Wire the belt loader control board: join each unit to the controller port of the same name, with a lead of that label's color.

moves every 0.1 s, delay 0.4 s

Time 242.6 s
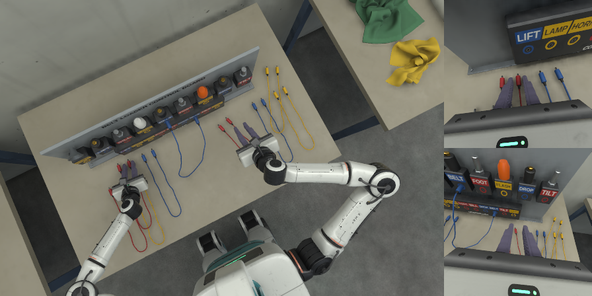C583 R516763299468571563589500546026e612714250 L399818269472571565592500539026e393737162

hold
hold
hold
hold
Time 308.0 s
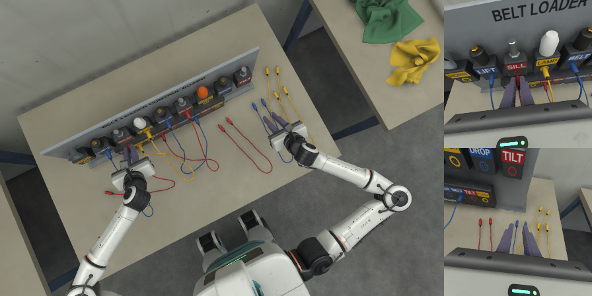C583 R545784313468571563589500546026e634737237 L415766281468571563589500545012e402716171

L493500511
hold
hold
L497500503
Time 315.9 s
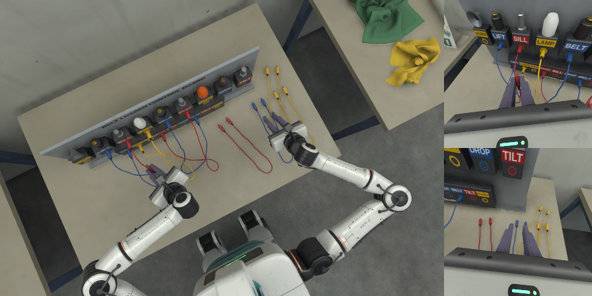C583 R545784313468571563589500545026e634737238 L441765264446571545564500577012e421707187

L522529533500513499500
L505539532500512499500
L492543529501510500500
L486544527501510500500e489524504
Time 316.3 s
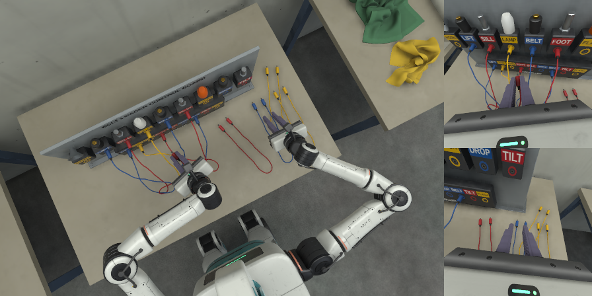C583 R545784313468571563589500545026e634737237 L461767276453571553575501567012e434710197

L486543525501509500500
L484536518500507500500
L483528511500505500500
L482520504
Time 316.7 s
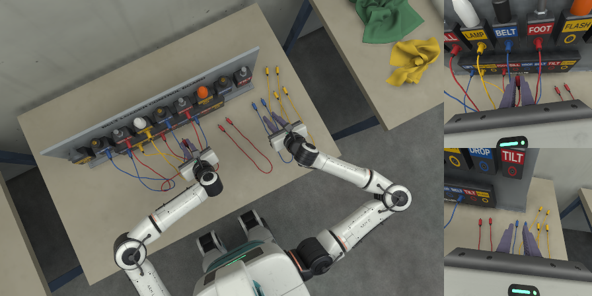C583 R545784313468571563589500546026e634737237 L463783289462571559584501554012e432721201

L483514500
L489507499
hold
hold
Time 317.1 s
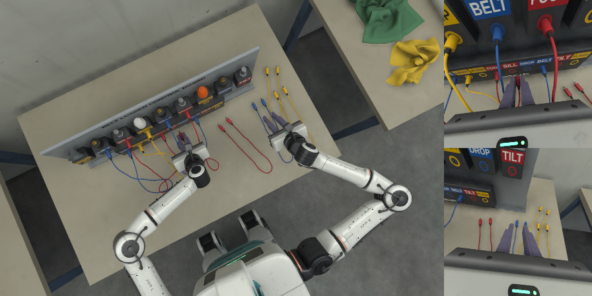C583 R545784313468571563589500546026e634737237 L456797296468571563589500545012e428728201

L500500500
hold
L499500502
L497500506
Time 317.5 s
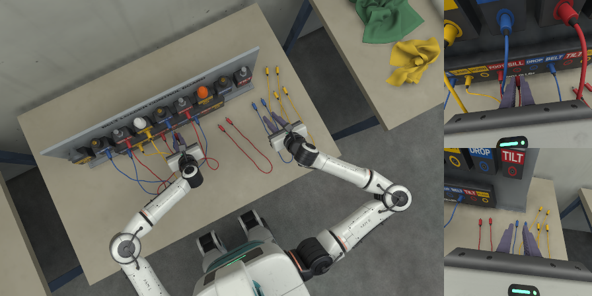C583 R545784313468571563589500546026e634737237 L453800296468571563589500545012e426729200

L495500509
L495500509
L496500509
L496500509
L494499510
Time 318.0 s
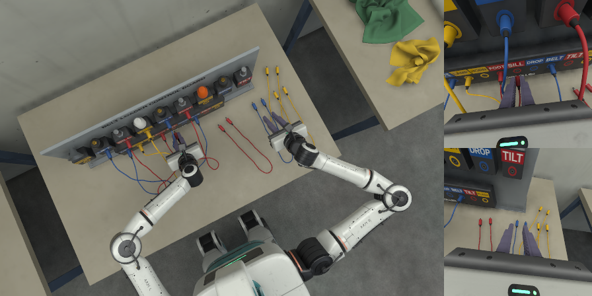C583 R545784313468571563589500546026e634737237 L452800298468571563589500545012e427730201

L494500510
L494500510
hold
L496500505
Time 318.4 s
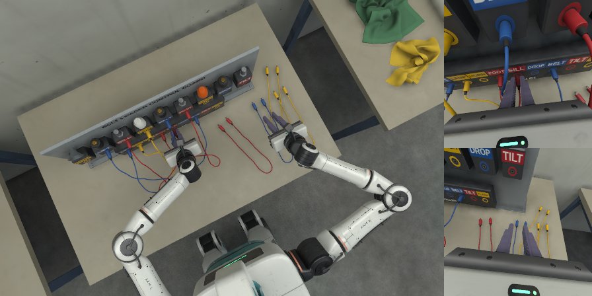C583 R545784313468570563589500546026e634737237 L450800300468571562589500545012e428731202

L498499500
L500499498
L500499498
L500499498
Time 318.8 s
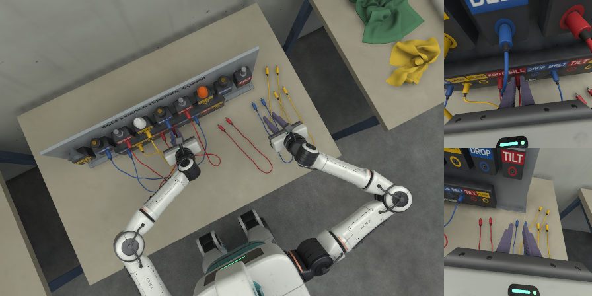C583 R545783313468570563589500546026e634737237 L450800301468572562589500545012e428731202

hold
hold
L500500500
hold
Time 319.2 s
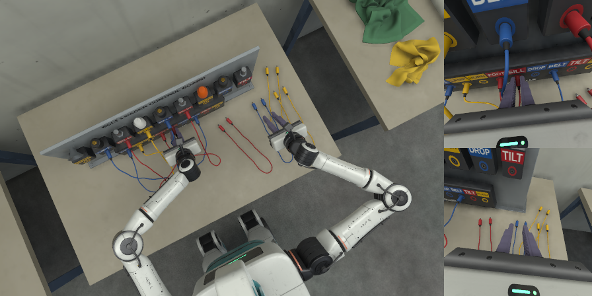C583 R545784314468571563589500546026e634737237 L450800301468571563589500545012e427731202

hold
hold
L500500499500500500514
hold
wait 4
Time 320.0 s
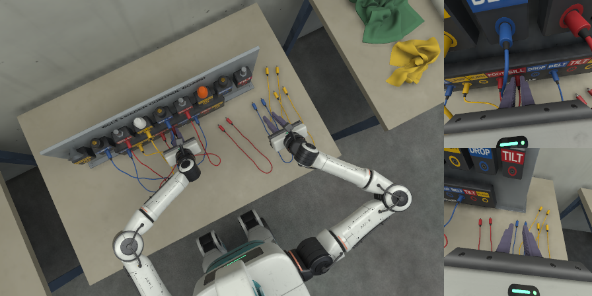C583 R545784313468571563589500546026e634737237 L450800301468571563589500545012e428731202

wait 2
R502502502 L501497497
R508508508 L505489488
R514514514 L509480479
R519520519500498500500 L512472475
R523524523 L512466473
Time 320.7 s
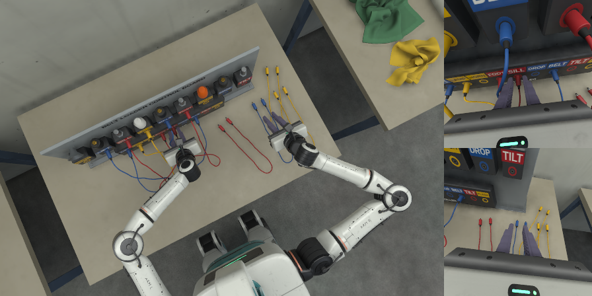C583 R545784313468571563589500546026e634737237 L450800301468571563589500545026e427731201

R526526525500498500500 L511461472
R526526524 L509459472e495471485
R524524523500499500500 L506458471
R521521520500499500500 L499461469
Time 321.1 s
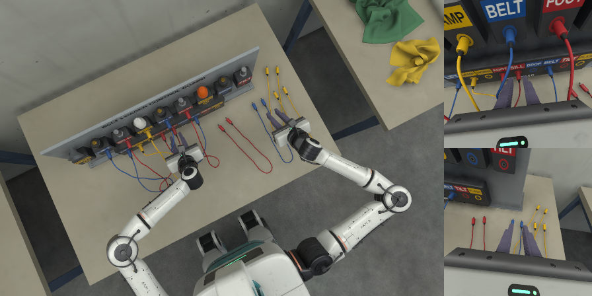C583 R552791320467571562588500547026e636740235 L454791292468570564589500545026e424723197

R515515515501499500500 L484469468
R509510509 L470478469
R504504504 L460489473
L455497476e467503461
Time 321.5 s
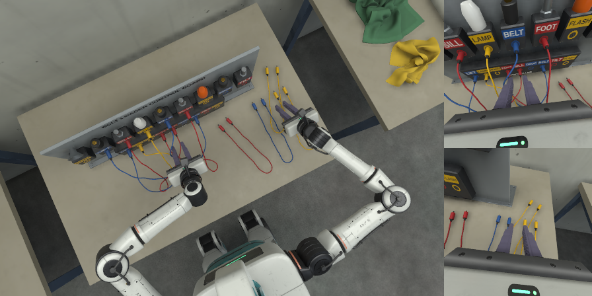C583 R562802331465571561587500549026e636741236 L458773279468570564589500545026e420711189

L453500477e469505459
L454500477e472509458
L454501477e475513457
L454500477e478514456
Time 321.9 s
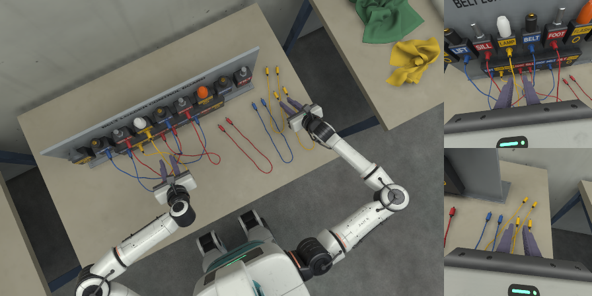C583 R566806335465571562587500550026e635741236 L444765266468570564589500545026e407710173

L454499477e481515455
L454499476e485516455
L455499475e489518456
L455498474e492519456
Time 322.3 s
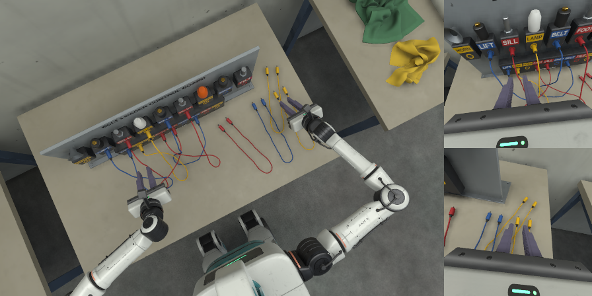C583 R566806335465571562587500550026e635741236 L424765256468570563589500545026e395715154

L456497473e495520456
L456497473500499500500e498520459
L458497475e501517465
L463497478
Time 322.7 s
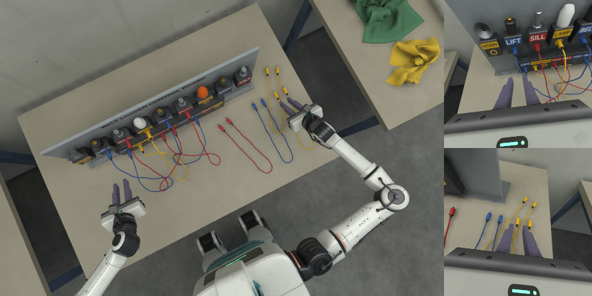C583 R566806335465571562587500550026e635741236 L405765245468571563589500545026e390723134

L472498483
L482499489
R500500501 L491500495
hold
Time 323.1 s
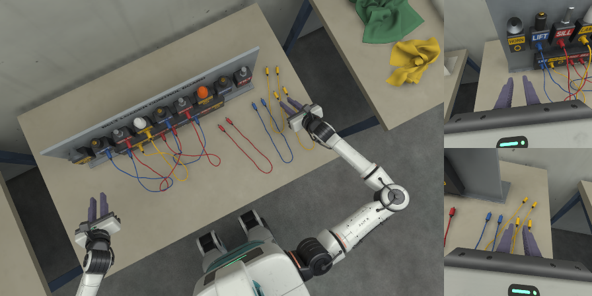C583 R566805334465570562587500550026e635741236 L386763233468570563589500545026e391731118

L500500500
hold
R500500500500500500497
hold
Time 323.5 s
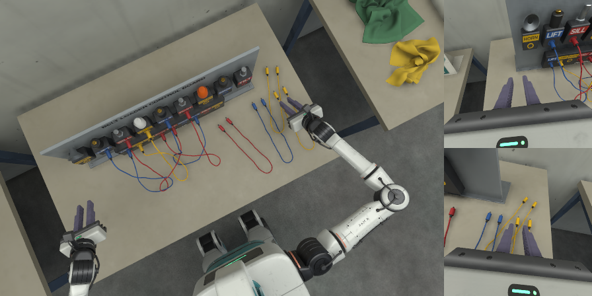C583 R566805335465570562587500549026e635741236 L379763229468571563589500545026e391733114

R501502503
R504506511500501500500
R507511521499502500500
R509514528499503500500e486499519
R510515529500503500500
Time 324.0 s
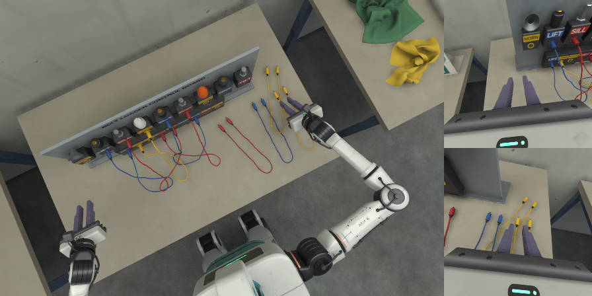C583 R566805335465570562587500549023e635741236 L379763229468571563589500546026e391733114

R507516522501503500500
R503515515501502500500
R501515509
R499513505
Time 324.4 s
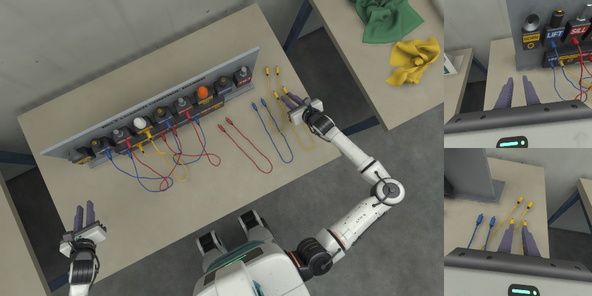C583 R569810345467571562588500547023e629740243 L379763229468571563589500546026e391733114

R499507502
hold
hold
R500501500500500500478
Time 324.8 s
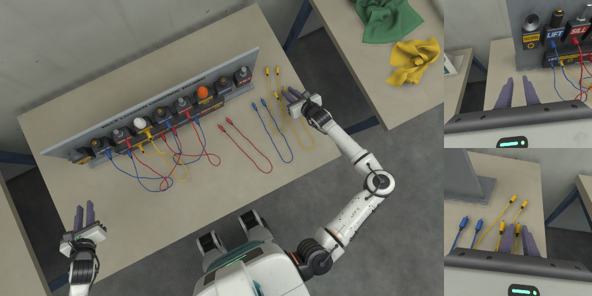C583 R570818351468571563589500545023e625741248 L379763229468571563589500546026e391733114

hold
hold
hold
hold
hold
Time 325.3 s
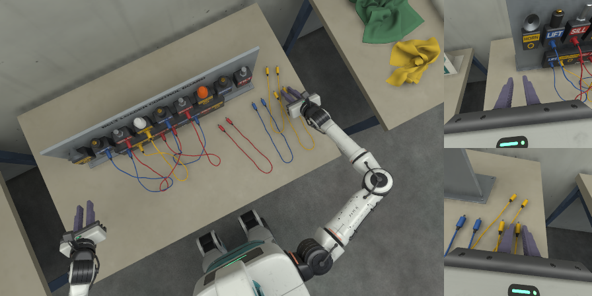C583 R569818351468571563589500545023e625741248 L379763229468571563589500546026e391733114

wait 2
R503488494
R505475487
R498465481
R489464477
R477466475 L500500500
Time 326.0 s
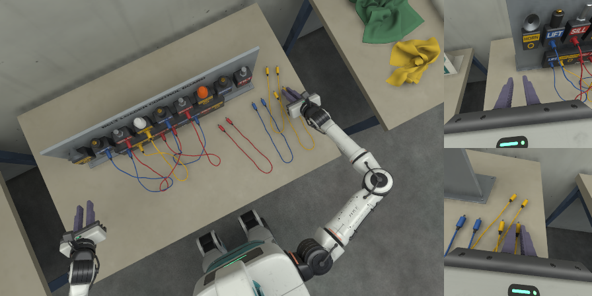C583 R570818350468571563589500545012e626741246 L379763229468571563589500546026e391733114

R468469473
R464470473
R463470473
R463470473
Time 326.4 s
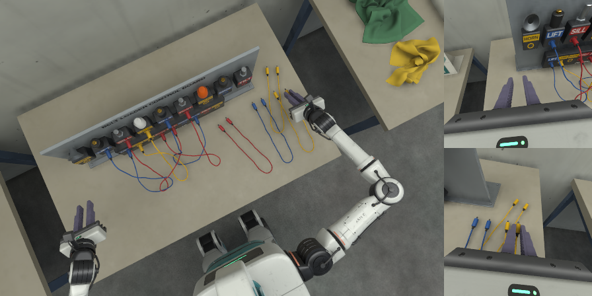C583 R566801340468570563589500545012e633740239 L379763229468571563589500546026e391733114

R464470473
R464471473
R464470473
R463471473e483482515
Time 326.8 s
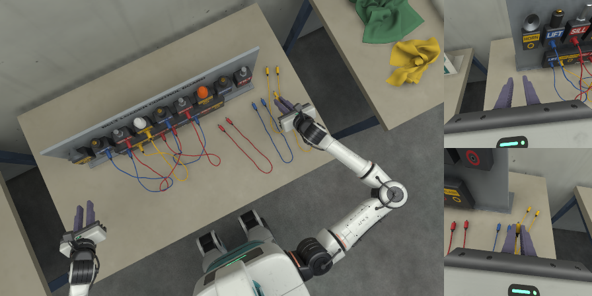C583 R550788328469570564590500545012e632738240 L380763229468571563589500546026e391733114

R463472473e479478516
R461475473e475477517
R458480473e470476518
R455486474
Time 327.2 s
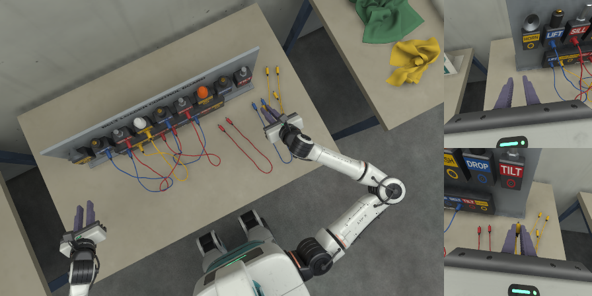C583 R537776317468570564589500545012e626732246 L380763229468571563589500546026e391733114

R453491475
R452497475
R451499476e452481515
R451500477e450482511
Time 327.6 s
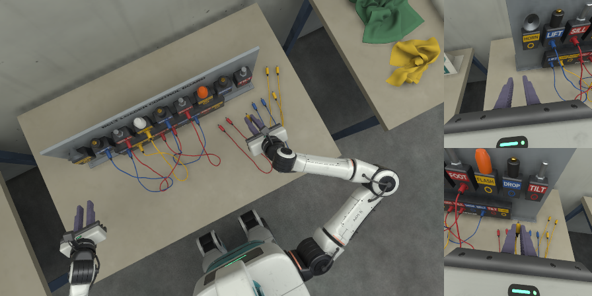C583 R519767305468571563590500545012e613722254 L380763229468571563589500546026e391733114

R452500476e448485508
R451500476e447488505
R451500476e447490501
R451500476e447492497
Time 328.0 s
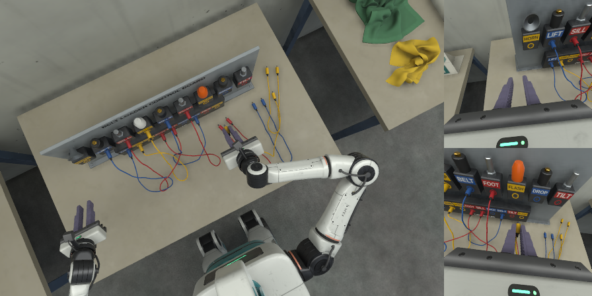C583 R498765294469571563590500545012e591714260 L380763229468571563589500546026e391733114

R452499476
R451499476
R451500477
R451501477
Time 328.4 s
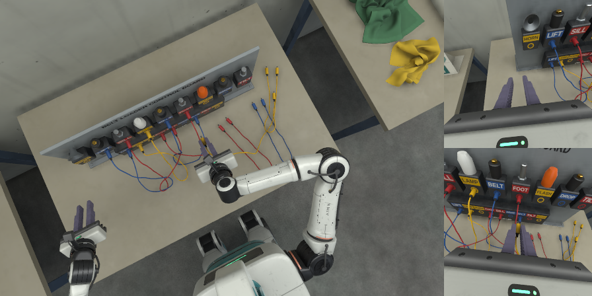C583 R477765283469571563590500545012e567709260 L380763229468571563589500546026e391733114

R452503478500499501500
R456514486e459508483
R463527497
R475540509
